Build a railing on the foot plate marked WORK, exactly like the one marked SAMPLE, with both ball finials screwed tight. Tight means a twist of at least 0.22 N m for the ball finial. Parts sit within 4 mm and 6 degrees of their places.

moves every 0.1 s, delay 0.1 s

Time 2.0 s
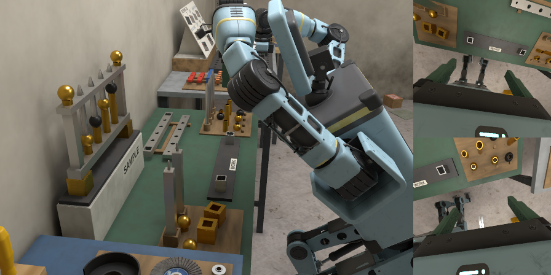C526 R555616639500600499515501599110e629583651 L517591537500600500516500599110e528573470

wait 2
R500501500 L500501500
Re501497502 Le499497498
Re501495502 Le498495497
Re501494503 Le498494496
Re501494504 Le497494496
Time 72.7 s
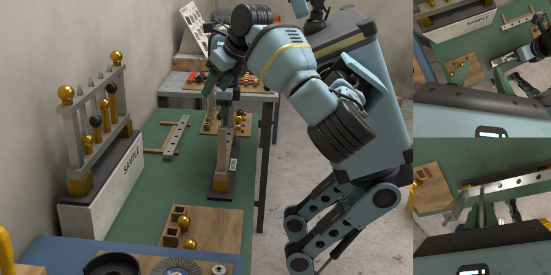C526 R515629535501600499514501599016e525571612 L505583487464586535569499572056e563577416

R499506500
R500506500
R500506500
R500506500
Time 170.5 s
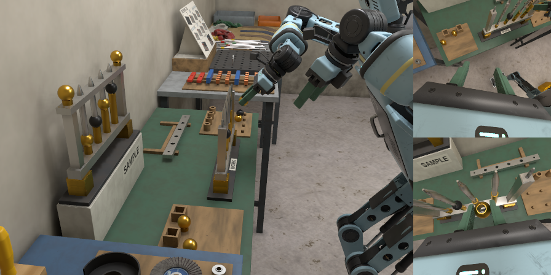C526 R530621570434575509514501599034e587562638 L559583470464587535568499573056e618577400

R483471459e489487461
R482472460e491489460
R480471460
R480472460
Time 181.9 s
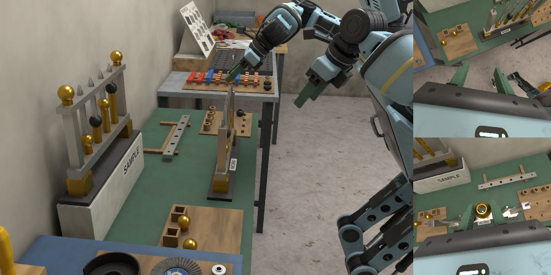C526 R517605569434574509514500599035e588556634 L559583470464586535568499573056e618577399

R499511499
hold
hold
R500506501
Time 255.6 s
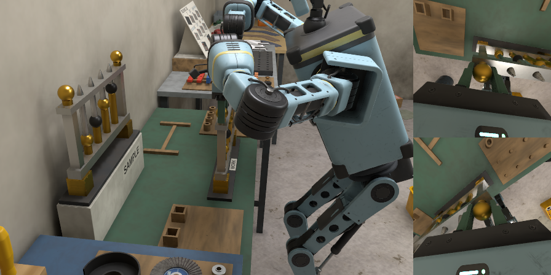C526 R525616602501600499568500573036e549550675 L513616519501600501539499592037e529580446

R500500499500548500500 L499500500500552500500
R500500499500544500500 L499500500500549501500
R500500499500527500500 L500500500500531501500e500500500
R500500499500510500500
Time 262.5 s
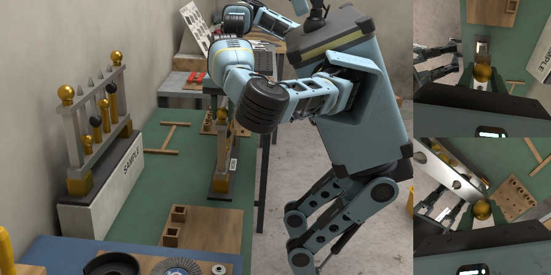C526 R525616602501600499443501582036e546558676 L513616519500600500412500548037e530577445

R500500499499548500500e505489500 L499500499500552500500
R500500499499548500500 L499500499500552500500
R500500499499547500500 L499500499500552500500e499504500
R500500499499547500500 L499500499500552500500
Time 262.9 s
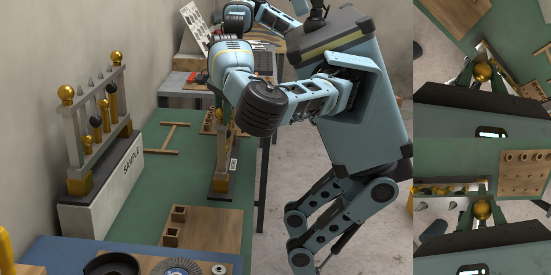C526 R525616602501600499512501599036e548554676 L513616519500600501472499596037e529579445

R500500499499548500500e505488497 L499500499500552500500e499502501
R500500499499548500500 L499500500500552500500
R500500499500548500500 L499500500500552501500
R500500499500548500500e505487495 L499500501500552501500
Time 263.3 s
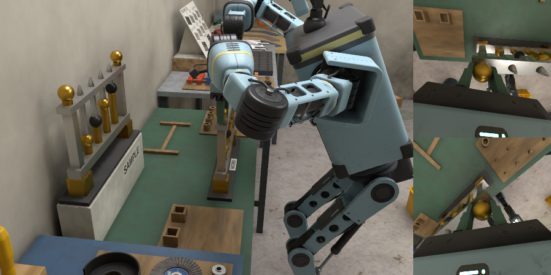C526 R525616602501600499575500566036e550549675 L513616519501600501548499588037e529581446

R500500499500544500500 L499500500500548501500e499502501
R500500499500527500500 L499500500500530500500
R500500499500510500500 L499500500500511500500
hold
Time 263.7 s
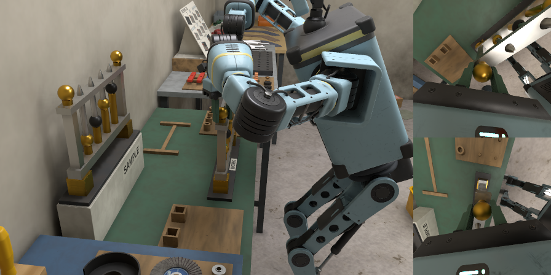C526 R525617602501600499598500521036e551545673 L513616519501600501587499548037e528581446

hold
R500500499500499500514 L500500500500500501514
hold
hold
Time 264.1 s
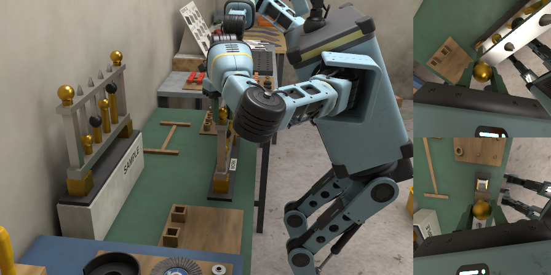C526 R525616602501600499598500520050e551545673 L513616519500600501588499548047e528581446

hold
R500500500500496500500 L500500500500496500500
R500500500500480500500 L500500500500478499500
R500500500500462499500 L500500500500458499500
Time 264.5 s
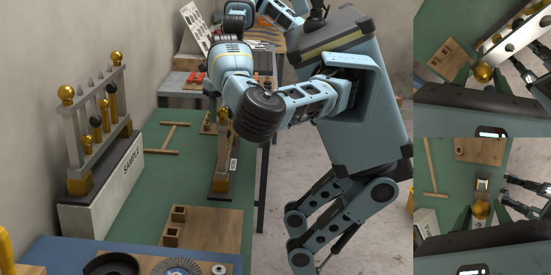C526 R525616602501600499596500527050e551546674 L513616519500600501584499554051e528581446

R500501500500454499500 L500500500500449500500e502493499
R499501500500452500500e496510503 L500500500499448500500
R500500500500452500500 L500500500500448500500
R500499500500453500500 L500500500500448500500
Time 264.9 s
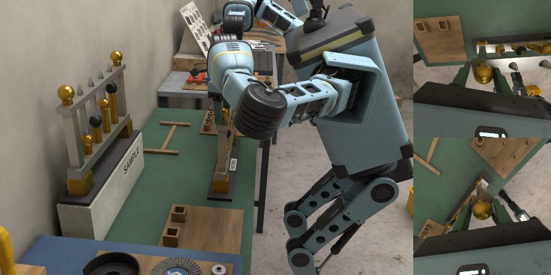C526 R525617602501600499557501582050e549551675 L513616519500600500525500597051e529579446

R500500500500453500500 L500501500500448499500
R500500500500452500500e496509501 L500500500500448500500e500495498
R500501500500452500500 L500500500500448500500
R500500500500452500500 L500500500500448500500
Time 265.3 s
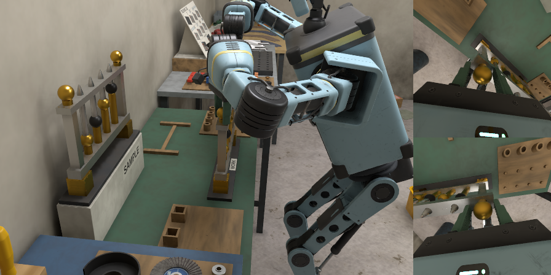C526 R525617602501600498488502599050e547557676 L513616519500600500448500586051e529577445

R500500500501453500500e496509501 L500500500500448500500e501494499
R499500500501453500500 L500500500500448500500
R500500500500452500500 L500500500500448500500
R500501500500452499500e497509501 L500500500500448500500e501495500
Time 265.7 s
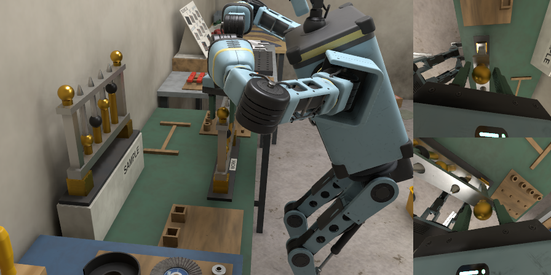C526 R525617602501600499426501567050e545561677 L513616519500600500403500523051e530576445

R500500500500453500500 L500499500500448500500
R500500500500453500500 L500500500500448500500
R500500500500452500500e497508500 L500500500500448500500e503494500
R500500500500452500500 L500500500500448499500
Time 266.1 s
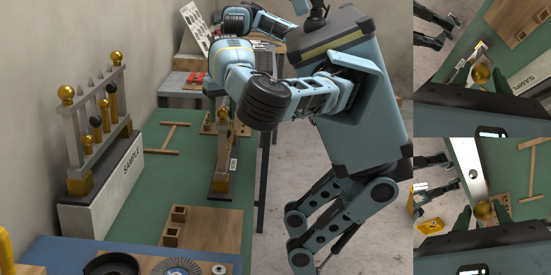C526 R525617602501600498400501501050e544565677 L513616519500600500415500447051e531573445

R500500500501452500500 L500500500500448499500
R500500500501453500500e497507499 L500500500500448500500
R500500500500453500500 L500500500500448500500
R500500500500452500500 L500500500500448500500e502494500
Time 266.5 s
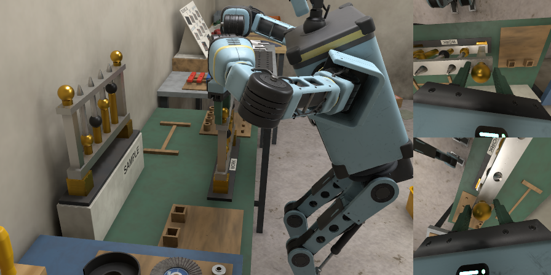C526 R525617602501600499425500434050e543569677 L513616519501600501478501402051e531572445

R500501500500452500500 L500500500499448500500
R500500500500456500500e498505498 L500500500499451500500
R500500500500473500500 L500500500500469500500
R500500500500490500500
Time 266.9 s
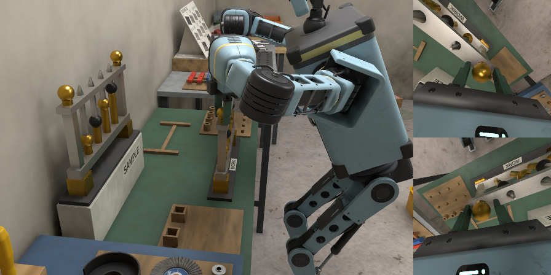C526 R525617602501600499481499402050e542571677 L513616519500600500549500413051e532570445

hold
R500500500500500500460 L500500500500500500460
R500500500500501500460 L500500500500500500460
R500500500500501500460 L500500500500500500460
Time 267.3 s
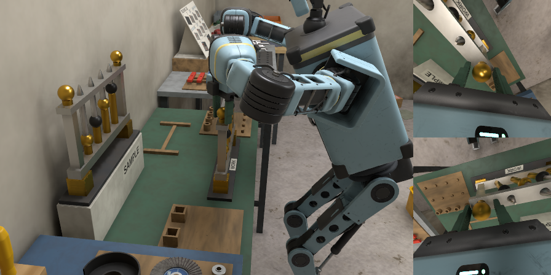C526 R525617602501600499485499401041e542572677 L513616519500600500552500415041e532570445

R500500499500500500463 L500500500500501500463
hold
hold
hold
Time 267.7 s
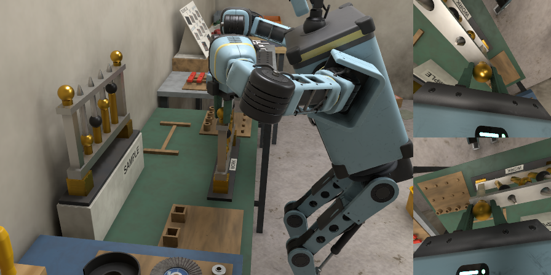C526 R525617602501600499485499401037e542572677 L513616519500600500551500414037e532570445

hold
R500500499500521500500 L500500500500523500500
R500500499500543500500 L500500500500546500500e499501501
R500500499500550500500 L500500499500554500500
R500500499500551500500e503490501 L500500499500554500500
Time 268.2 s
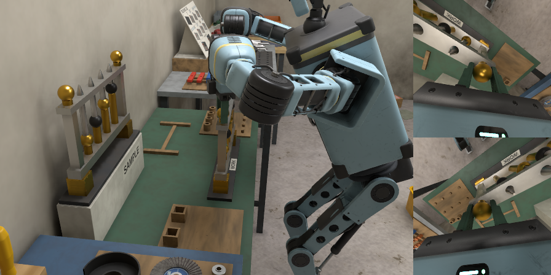C526 R525617602501600499439500421037e542570677 L513616519500600500499500400037e531571445

R500500499500550500500 L500500499500554500500
R500500499500550500500 L500500499500555500500e499502501
R500500499500550500500 L500500499500555500500
R500500500500550500500e503490500 L500500499500555500500
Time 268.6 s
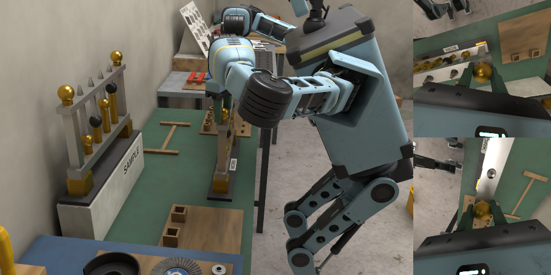C526 R525617602501600499401500485037e544566677 L513616519501600501426501433037e531573445

R500500499499550500500 L500500499500555500500
R501500499499551500500e504490500 L500500499500555500500
R501500499500550499500 L500500499500554500500
R501500499500550499500 L499500499500554500500e499503499
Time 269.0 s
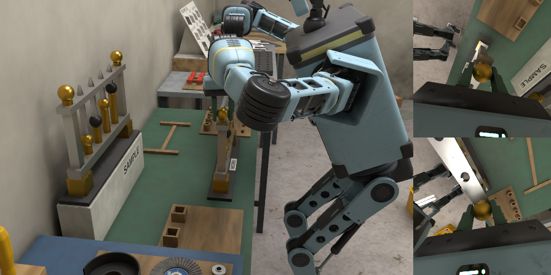C526 R525617602501600499424501564037e545561677 L513616519500600500402500519037e530576445

R500500499499550500500 L499500499500555500500
R500500499499550500500e505487499 L499500499500555500500
R500500499499551500500 L500500499500555500500
R500500498499551500500 L499500498500555500500
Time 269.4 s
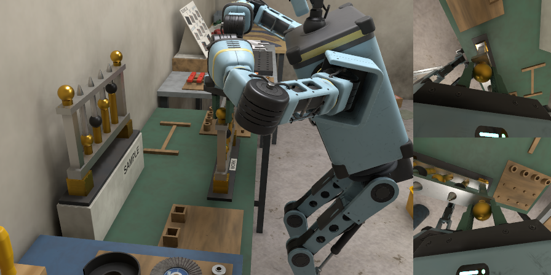C526 R525617602501600499480501598037e547556676 L513616519500600500440500580037e529577445

R500500498499550500500 L499500499500555500500e499504500
R501500498500548500500 L499500499500553500500
R501500497500540500500e504489498 L499500499500543500500
R501500497500531500500 L499500499500532500500
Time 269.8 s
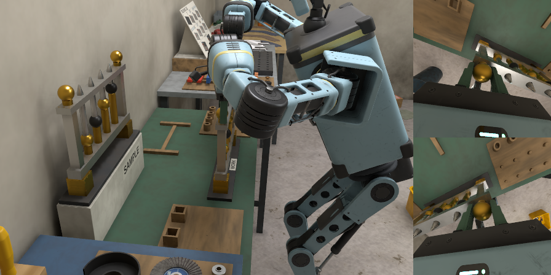C526 R525617603501600499547501588037e549552676 L513616519501600500511500599037e529579446

R501500497500525500500 L498500499500525500500
R501500496500521500500 L498500499500521500500e500498500
R501500496499518500500 L499500499501518500500
R500500496499514500500 L499500499501514501500
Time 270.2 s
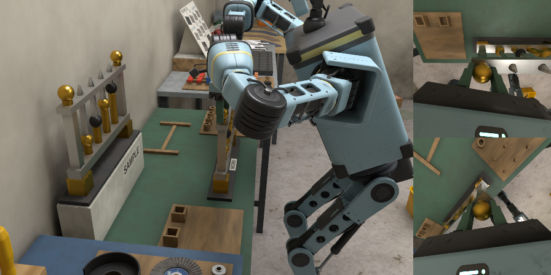C526 R525617603501600499573500568037e549550675 L513616519501600500542499591037e529580446

R500500497500508500500 L499500499500508501500
hold
hold
R500500497499506500500 L499500499500507500500
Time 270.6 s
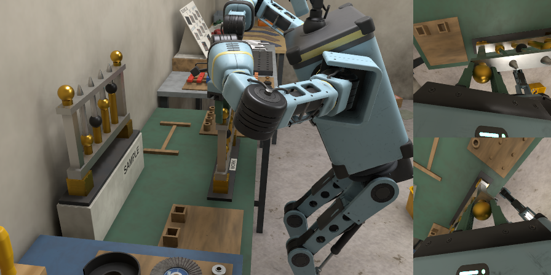C526 R525617603501600499578500563037e550550675 L513616519500600500548500588036e529580446

R500500497499512500500e501496498 L499500499500514500500
R500500497499514500500 L499500499500517500500
R500500497500514500500 L499500499500517500500
R500500498500514500500 L500500498500517500500
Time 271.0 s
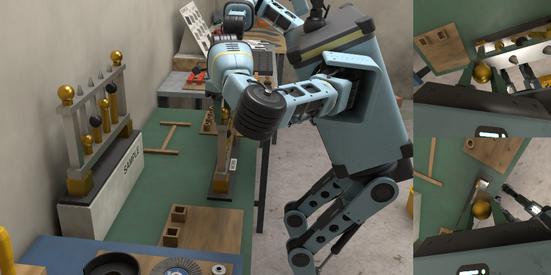C526 R525617602501600499588500547037e550548674 L513616519500600500567499575037e528581446

R499500498500514500500 L500500498500517500500
R499500499500514500500 L499500498500518500500
R499500499500513500500e503493498 L499500499500517500500
R500500500500509500500 L499500499500510500500
